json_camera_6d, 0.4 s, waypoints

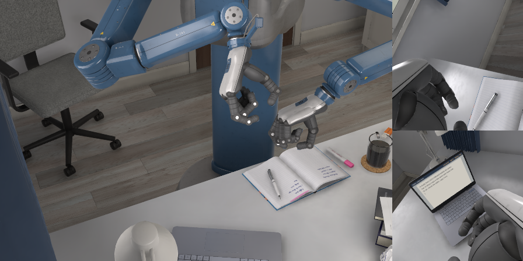R 191 -46 1475, 67 73 15, -71 68 -18, 25, tips 23 34 154, 24 99 157, 9 62 105, -14 58 94, -30 55 84. L 302 61 1712, -2 94 34, 100 5 -7, 13, tips 24 -42 155, 25 -91 157, 9 -62 106, -14 -57 94, -30 -55 85. Camera 1247, -3 -79 -61
{"right": {"position": [0.191, -0.046, 1.475], "rotation": [0.228, -0.014, -0.973, -0.708, 0.684, -0.176], "gripper": 0.025, "thumb": [0.023, 0.034, 0.154], "index": [0.024, 0.099, 0.157], "middle": [0.009, 0.062, 0.105], "ring": [-0.014, 0.058, 0.094], "little": [-0.030, 0.055, 0.084]}, "left": {"position": [0.302, 0.061, 1.712], "rotation": [0.087, -0.338, 0.937, 0.996, 0.049, -0.074], "gripper": 0.013, "thumb": [0.024, -0.042, 0.155], "index": [0.025, -0.091, 0.157], "middle": [0.009, -0.062, 0.106], "ring": [-0.014, -0.057, 0.094], "little": [-0.030, -0.055, 0.085]}}

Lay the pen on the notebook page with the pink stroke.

{"done": true}
